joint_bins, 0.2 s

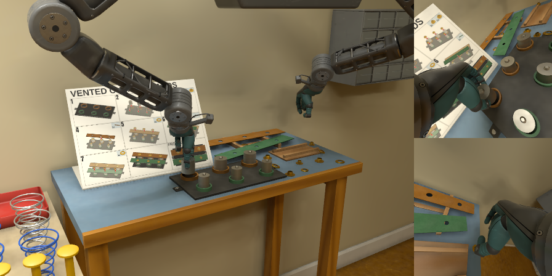R joints -18 56 -31 117 -5 -53 74, 357 -315 111, 0 -1 -100, 98 -21 1, 21, tips 16 22 106, 17 72 107, 6 43 74, -10 40 66. L joints 0 61 -81 119 -35 -48 89, 187 186 61, -1 -1 -100, -94 34 0, 33, tips 15 -23 124, 24 -72 125, 6 -71 125, -10 -43 55. Torso joints 635. Base. Camera -888 511 500, 89 -32 -31, -34 -94 0

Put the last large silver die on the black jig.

128 128 128 128 128 128 128 56 128 128 128 128 128 128 128 128 128 128 128 128 127 124 128 122 126 130 129 49 128 129 129 128 127 128 128 127 129 128 128 128 128 128 128 128
